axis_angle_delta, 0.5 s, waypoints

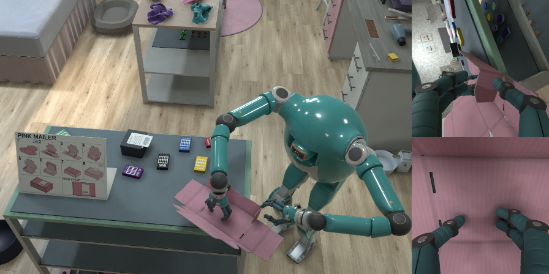R 620 -60 867, 0 2 -100, -25 97 1, 50, tips 0 -34 145, 12 33 147, -12 33 147. L 476 93 920, 28 -87 -39, 11 44 -89, 40, tips 0 29 146, 12 -28 147, -12 -28 146. Base. Camera 1340 680 2467, -45 -52 -73, -76 65 0

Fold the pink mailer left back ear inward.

right position: 0.0 -0.3 -1.2; rotation: 0.24 0.97 -0.09 0.7; gripper: 5.4; thumb: 0.0 -0.4 0.2; index: 0.0 0.0 0.0; middle: 0.0 0.0 0.0
left position: 8.8 5.6 0.0; rotation: -0.23 0.00 0.97 5.0; gripper: 4.0; thumb: 0.0 0.0 0.0; index: 0.0 0.0 -0.1; middle: 0.0 0.1 0.0
base: 0.0 0.0 0.0
